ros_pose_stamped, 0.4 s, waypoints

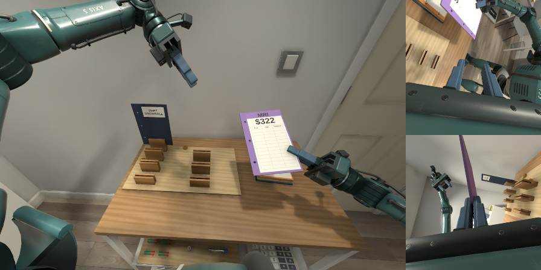R 516 -129 1020, 27 94 21, 43 7 -90, 4. L 490 173 1210, -18 -67 -72, -79 -33 51, 32. Base. Head 17 37. Camera 112 26 1337, 76 24 -60, 30 -96 0
right_pose: {position: {x: 0.5163, y: -0.1289, z: 1.0197}, orientation: {x: -0.628, y: -0.039, z: -0.263, w: 0.731}}
right_gripper: {position: 0.0044}
left_pose: {position: {x: 0.4902, y: 0.1733, z: 1.2102}, orientation: {x: 0.812, y: -0.450, z: 0.089, w: 0.361}}
left_gripper: {position: 0.0324}
base: {forward: 0.0000, left: 0.0000, turn_left: 0.000}
head: {pan: 0.301, tilt: 0.648}

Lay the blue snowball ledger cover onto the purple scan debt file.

right_pose: {position: {x: 0.6263, y: -0.1850, z: 0.9130}, orientation: {x: -0.721, y: 0.139, z: -0.221, w: 0.642}}
right_gripper: {position: 0.0004}
left_pose: {position: {x: 0.5434, y: 0.2975, z: 1.1513}, orientation: {x: 0.798, y: -0.527, z: 0.137, w: 0.257}}
head: {pan: 0.298, tilt: 0.646}
